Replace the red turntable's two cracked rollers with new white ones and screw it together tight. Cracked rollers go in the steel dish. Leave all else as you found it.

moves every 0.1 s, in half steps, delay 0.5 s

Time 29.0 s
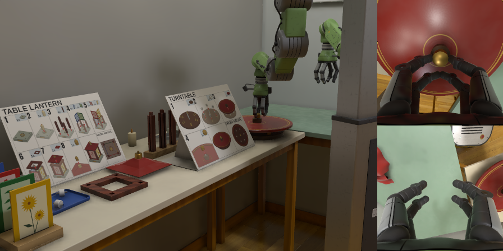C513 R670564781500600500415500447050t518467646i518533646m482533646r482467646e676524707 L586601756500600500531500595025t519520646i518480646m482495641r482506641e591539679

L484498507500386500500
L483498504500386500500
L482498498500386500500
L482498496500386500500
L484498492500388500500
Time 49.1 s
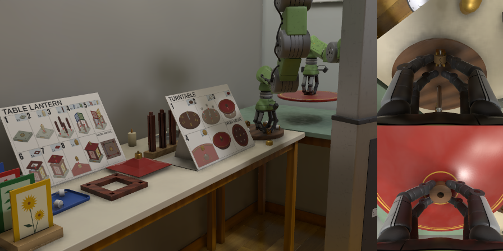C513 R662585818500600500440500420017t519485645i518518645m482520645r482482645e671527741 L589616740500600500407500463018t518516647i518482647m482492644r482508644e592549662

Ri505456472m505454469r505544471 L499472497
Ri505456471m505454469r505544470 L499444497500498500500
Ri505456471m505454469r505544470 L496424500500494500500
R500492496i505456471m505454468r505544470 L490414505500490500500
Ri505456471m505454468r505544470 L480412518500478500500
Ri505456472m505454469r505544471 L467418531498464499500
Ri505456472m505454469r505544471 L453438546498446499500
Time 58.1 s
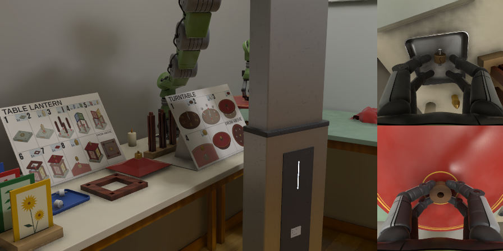C513 R578585782500600500441500420017t519485645i518518645m482520645r482482645e588527705 L475620733500600500557500418034t519525646i518475647m482478646r482522646e495533661

Ri507457472m507454468r507544470 L499470494
Ri507457472m507454468r507544470 L497444493
Ri507457472m507454468r507544470 L492422486500502500500
Ri507457472m507454468r507544470 L483408478500504500500
Ri507457472m507454468r507544470 L470402465498508499500
Ri507457472m507454468r507544470 L460404454498512499500
Ri507457472m507454468r507544470 L454408445498514499500
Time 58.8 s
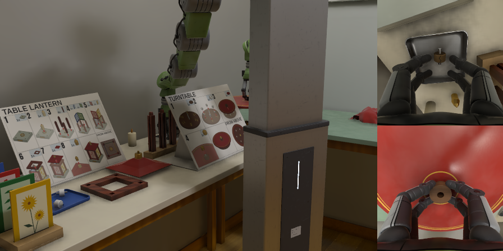C513 R578585782500600500441500420017t519485645i518518645m482520645r482482645e588527705 L475616733500600500557500418034t518525646i518475647m482475647r482525647e496535659

Ri507457472m507454468r507544470 L450412440498514499500
Ri507457472m507454468r507544470 L449420435497514501500
Ri508457472m507454468r507544470 L446426428497514501500
Ri508457472m507454468r507544470 L443434422496514500500
Ri508457472m507454468r507544470 L442440416497514498500
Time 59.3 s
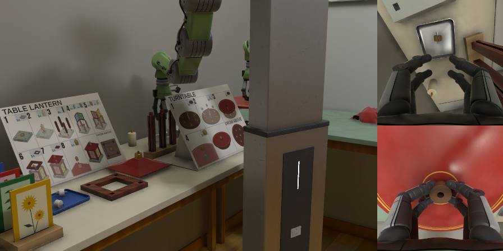C513 R578585782500600500441500420017t519485645i518518645m482520645r482482645e588527705 L468593725500600501551501414034t518525646i518475647m482475647r482525647e494538650

Ri508457472m507454468r507544470 L443450410498514499500
Ri508457472m507454468r507544470 L444456406497514501500
Ri508457472m507454468r507544470 L446462402497514501500
Ri508457472m507454468r507544470 L445470399498514499500
Ri508457472m507454468r507544470 L445478397498512499500
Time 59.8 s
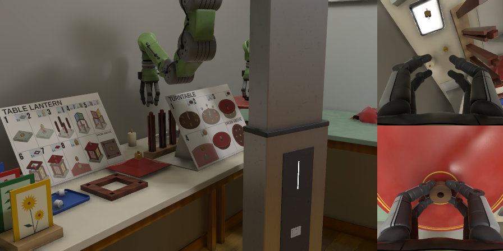C513 R578585782500600500441500420017t519485645i518518645m482520645r482482645e588527705 L454573707500600501539501408034t518525646i518475647m482475647r482525647e489534641

Ri508457472m507454467r507544470 L445482397497512501500
Ri508457472m507454467r507544470 L443486396497514501500
Ri508457472m507454468r508544470 L443490396497514501500
Ri508457472m507454468r508544470 L443496396497514501500
Ri508457472m507454467r508544470 L443502396497514501500
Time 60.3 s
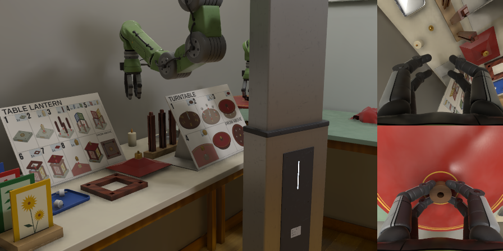C513 R578584782500600500441500420017t519485645i518518645m482520645r482482645e588527705 L441563685500600501528501404034t518525646i518475647m482475647r482525647e488529630

Ri508457472m507454467r508544470 L445508397498514499500
Ri508457472m507454467r508544470 L445514397500514500500
Rt496530482i508457472m507454467r508544470 L446524398499514502500
Ri508457472m507454467r508544470 L451532398499514502500
Ri508457472m507454467r508544470 L457538400499514502500
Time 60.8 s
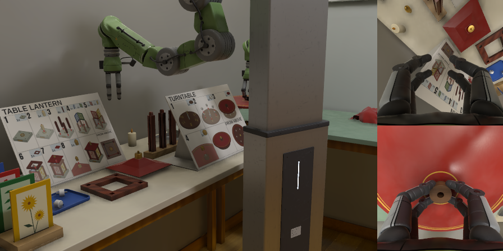C513 R578584782500600500441500420017t519485645i518518645m482520645r482482645e588527705 L424560656500600501515501401034t518525646i518475647m482475647r482525647e486525618

Ri508457472m507454467r508544470 L462542398499514502500
Ri508457472m507454467r508544470 L467548399499514502500
Ri508457472m507454467r508544470 L471552399499512502500
Ri508457472m507454467r508544470 L478554399499512502500
Ri508457472m507454467r508544470 L483554399499514502500
